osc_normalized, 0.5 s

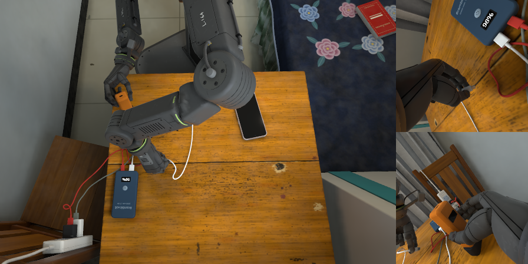R 355 255 731, 12 97 -20, 99 -12 3, 31, tips 13 15 105, 20 59 106, 6 58 106, -8 34 54, -18 33 49. L 339 471 699, -55 -8 -83, -37 -87 33, 0, tips 13 -34 103, 19 -47 105, 6 -47 105, -8 -35 47, -18 -35 43. Base. Camera 364 714 1551, -17 -29 -94, -85 53 0

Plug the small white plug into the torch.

[0.000, 0.000, 0.000, 0.000, 0.000, 0.000, 0.61, 0.000, 0.000, 0.000, 0.000, 0.000, 0.000, 0.000, 0.000, 0.000, 0.000, 0.000, 0.000, 0.000, 0.000, 0.000, 0.001, 0.005, 0.014, 0.001, -0.017, 0.014, 1.00, 0.000, 0.000, 0.000, 0.000, 0.000, 0.000, 0.000, 0.000, 0.000, 0.001, -0.006, -0.009, 0.000, 0.000, 0.000, 0.000, 0.000, 0.000]
